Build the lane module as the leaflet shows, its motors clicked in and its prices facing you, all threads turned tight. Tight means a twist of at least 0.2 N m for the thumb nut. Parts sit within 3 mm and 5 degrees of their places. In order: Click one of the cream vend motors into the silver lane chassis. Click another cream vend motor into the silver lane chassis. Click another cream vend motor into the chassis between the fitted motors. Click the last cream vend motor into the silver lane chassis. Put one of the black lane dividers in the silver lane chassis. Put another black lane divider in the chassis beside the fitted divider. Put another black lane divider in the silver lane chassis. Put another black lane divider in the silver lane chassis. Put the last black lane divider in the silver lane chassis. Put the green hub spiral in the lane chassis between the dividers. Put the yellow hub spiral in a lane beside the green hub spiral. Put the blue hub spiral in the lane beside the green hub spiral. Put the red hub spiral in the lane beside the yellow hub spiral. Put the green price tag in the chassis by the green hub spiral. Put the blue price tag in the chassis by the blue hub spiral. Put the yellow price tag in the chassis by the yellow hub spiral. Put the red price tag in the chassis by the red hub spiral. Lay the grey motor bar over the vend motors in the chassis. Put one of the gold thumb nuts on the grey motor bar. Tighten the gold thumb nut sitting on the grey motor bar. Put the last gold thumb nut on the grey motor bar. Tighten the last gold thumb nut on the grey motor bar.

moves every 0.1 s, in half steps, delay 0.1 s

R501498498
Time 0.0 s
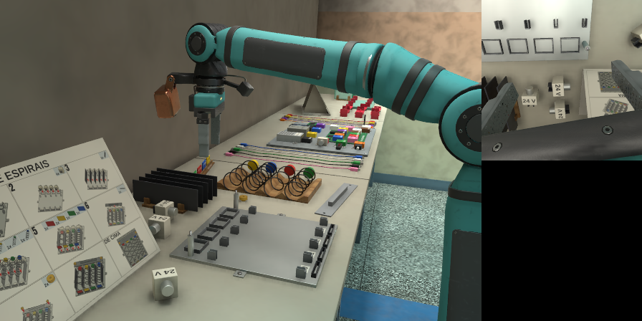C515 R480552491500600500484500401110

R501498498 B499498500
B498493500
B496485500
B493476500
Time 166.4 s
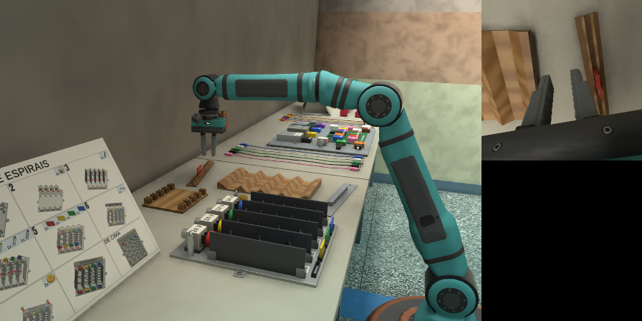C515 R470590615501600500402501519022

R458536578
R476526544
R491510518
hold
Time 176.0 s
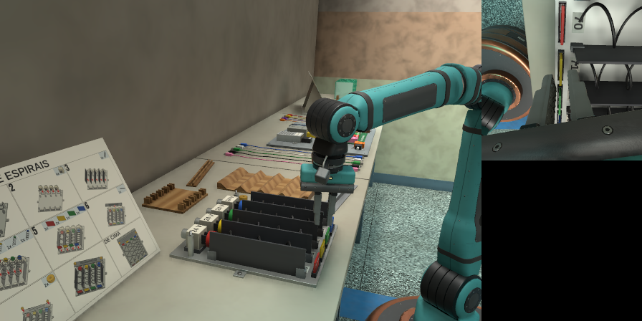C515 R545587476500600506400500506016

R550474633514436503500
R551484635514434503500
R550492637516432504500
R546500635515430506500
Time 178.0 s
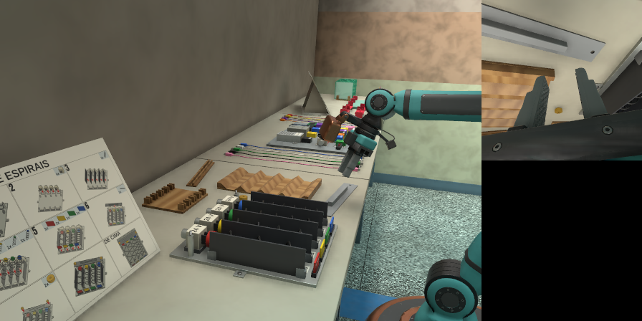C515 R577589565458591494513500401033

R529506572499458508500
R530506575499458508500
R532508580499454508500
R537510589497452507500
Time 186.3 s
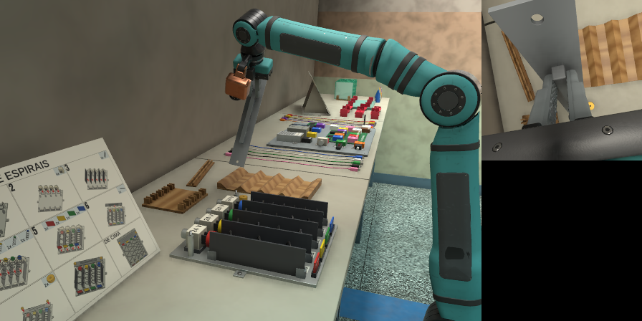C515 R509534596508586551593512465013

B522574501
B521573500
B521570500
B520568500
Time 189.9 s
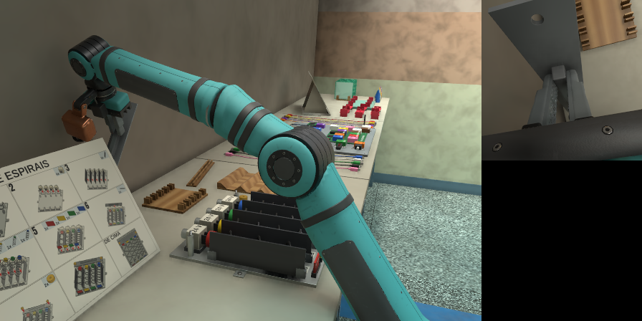C515 R413554539508586550591514462013

R466500408498500499500
R464500408
R464500408
R463498410500498500500
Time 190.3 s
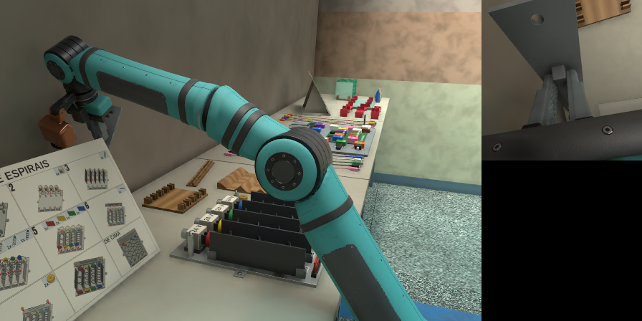C515 R406555524509586550592513462013

R464498408
R466498408
R464498408498498499500
R464498408
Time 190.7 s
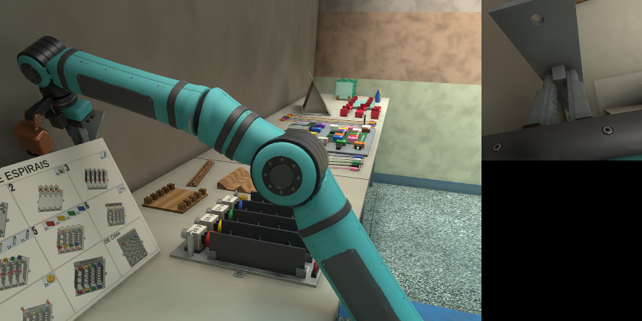C515 R400555509508586550592513463013

R466498408498496499500
R466498408
R466498408500496500500
R466498408
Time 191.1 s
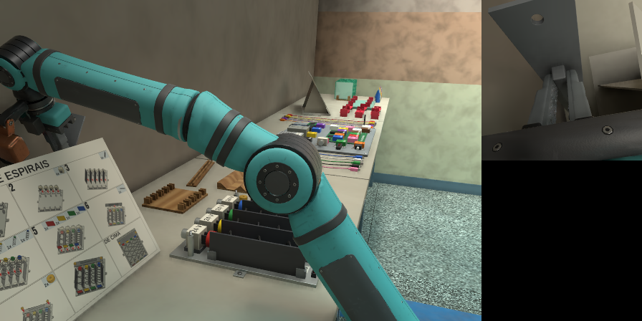C515 R393555493508586550593512464013

R468498415500496500500
R474496427
R484496450500498500500
hold
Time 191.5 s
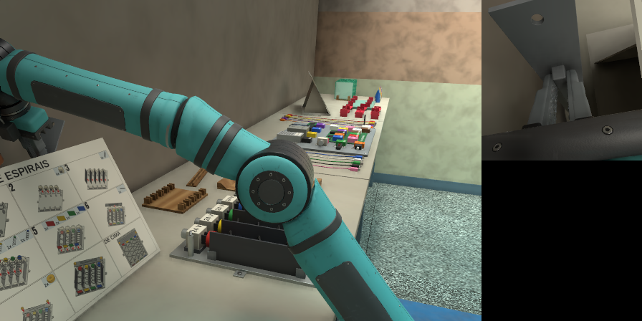C515 R387555479507586550593512466013

hold
hold
hold
hold
hold
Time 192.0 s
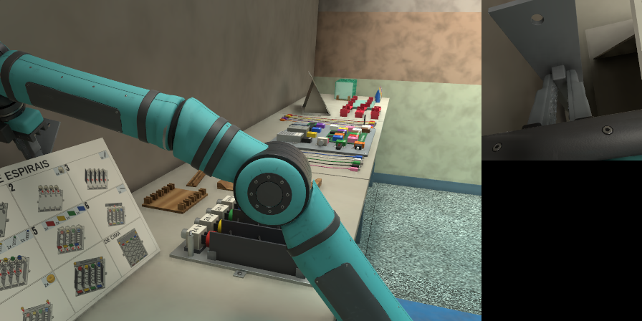C515 R386556477507586550593512466013

R503496499
R504496500
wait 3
R499506502500498500500
R496516505501496498500
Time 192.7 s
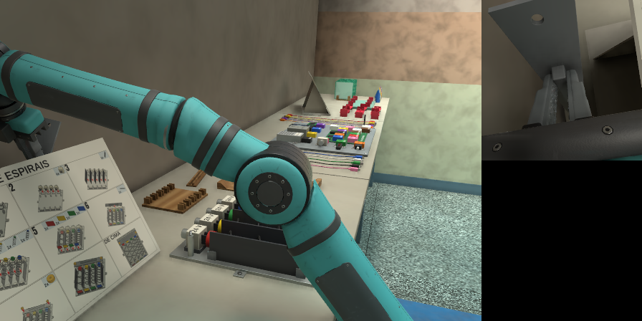C515 R387556477507586550593512466013

R499520513
R503516519499498497500
R507506525
R510500528
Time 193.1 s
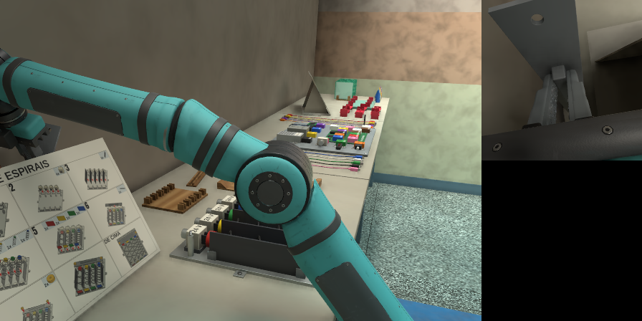C515 R386559480507586550594510468013

R511498532
R515496536
R518496546
R522496552501500498500
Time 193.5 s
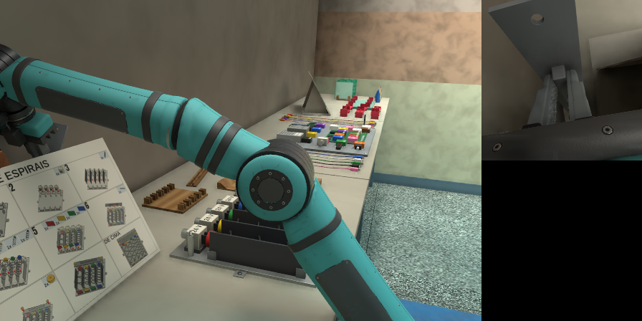C515 R388559486507587549594510468013

R524496557
R525496560
R527496561
R528496559503502499500
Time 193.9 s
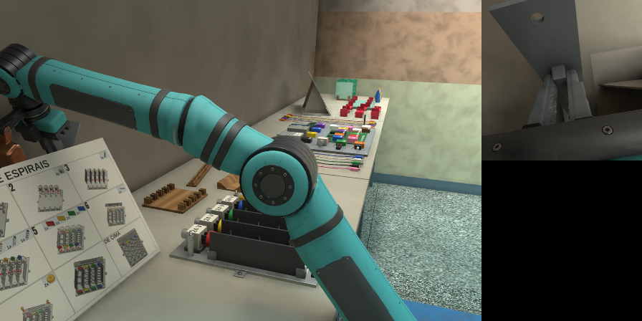C515 R392559496508587549594509468013

R530496558501504498500
R531496556501504498500
R532496559501504498500
R532496559501504498500
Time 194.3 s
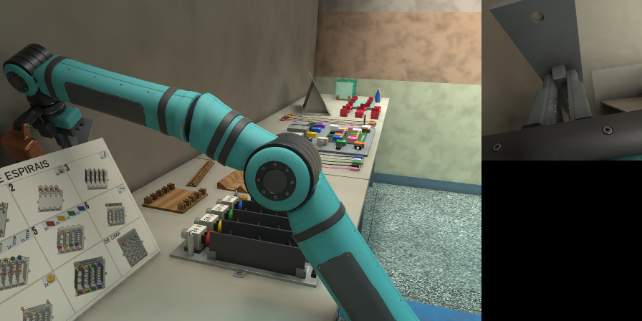C515 R396559505509587549594509466013

R531496556501504498500
R533496557501506498500
R534496555501506498500
R534496555501506498500
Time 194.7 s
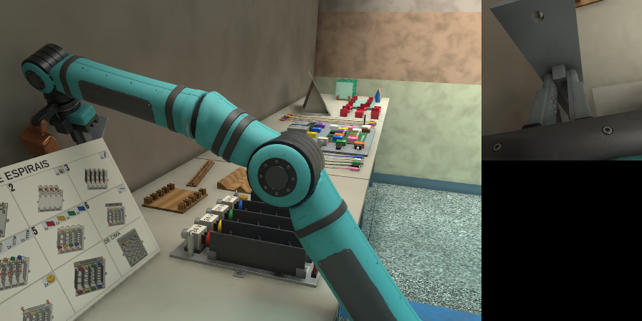C515 R402559516512587549593508464013

R535496553501506498500
R536496554502506496500
R539496553502508496500
R540496551499508497500
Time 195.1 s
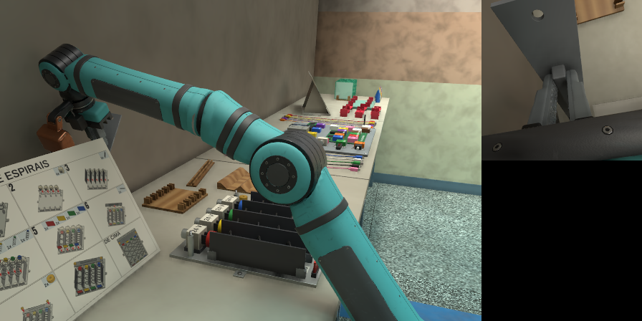C515 R408559526515587548592506460013

R540496551499510497500
R541494549499508497500
R542496550501508498500
R545496549501508498500
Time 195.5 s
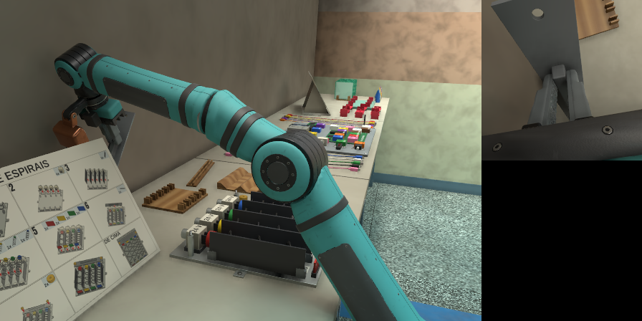C515 R415559535519587546589504456013

R546498547502508501500
R547496545500508500500
R547496543500506500500
R548494541500506500500
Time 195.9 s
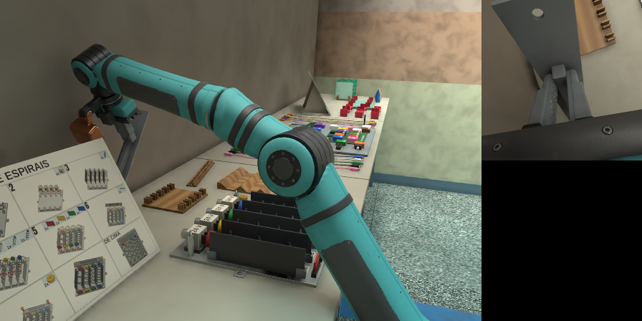C515 R423560544521587545587504451013

R543496537
R536496528500504500500
R524496516
hold
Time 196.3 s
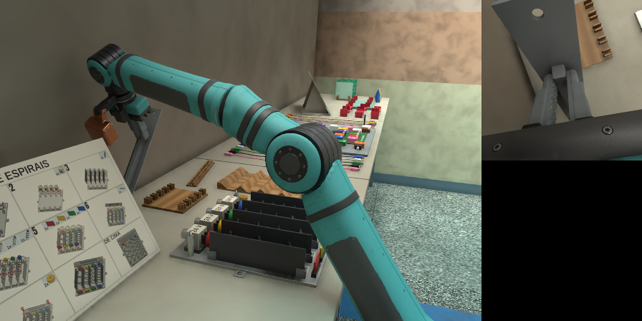C515 R430559550522587545586504449013

R503496499
hold
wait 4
R502494494
hold
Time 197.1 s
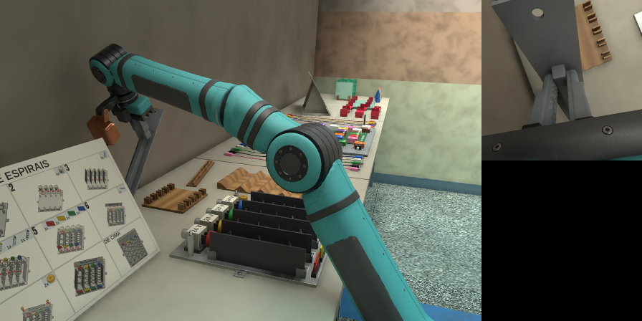C515 R430559551522587544586504449013

hold
hold
hold
R485484490504494500500
R466470477509490499500
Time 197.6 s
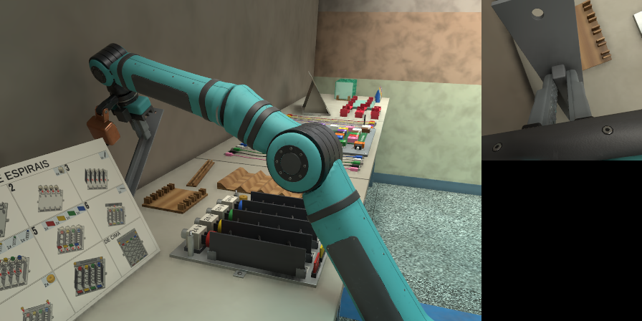C515 R430559550522587544586504449013

R445462460514486497500
R436466446517486494500
R433474432520486493500
R437480422523488492500
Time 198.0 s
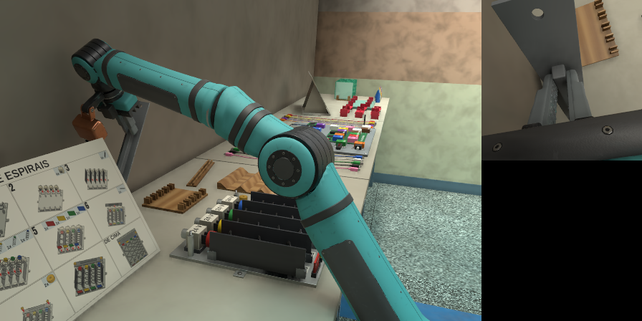C515 R421554544521582553590506456013

R443484416523492492500
R449486414523494492500
R452488411523494492500
R455490410520494493500
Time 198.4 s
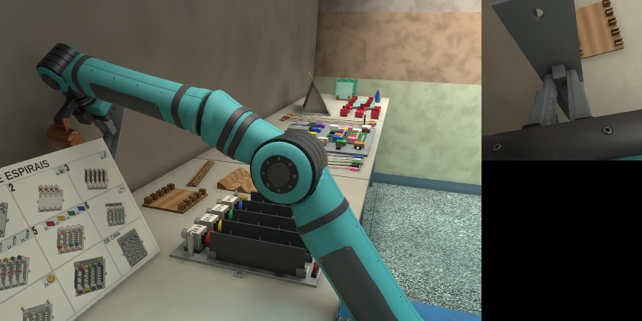C515 R410552530522573565592506462013

R459494410518496492500
R464496418516498493500
R471502434514500493500
R478504452
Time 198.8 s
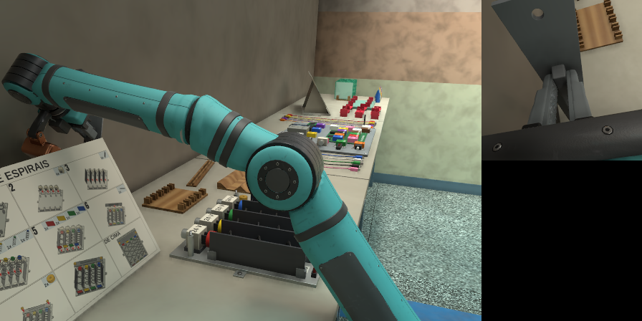C515 R403551516523564573593506465013

R485510474504502495500
R491516490500500496500
R497516507
R504512517499500497500
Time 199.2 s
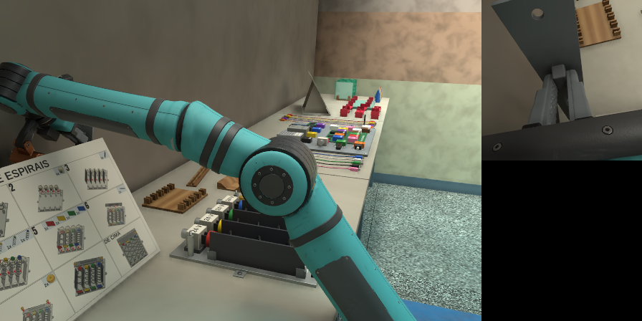C515 R400554512526562574593504464013

R507504525499500497500
R511500526499500497500
R516496530499500497500
R521496532499500497500
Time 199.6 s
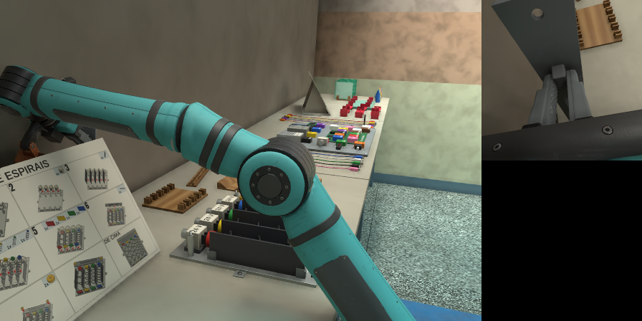C515 R401555516527562574593502464013

R524494536
R525496538498502499500
R528496537
R529496535497504501500
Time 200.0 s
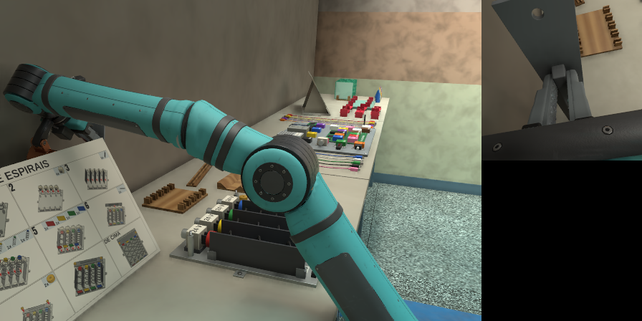C515 R404555522528563573593501464013

R531496534497504501500
R532494533497506503500
R531496530498506504500
R528496527498506504500
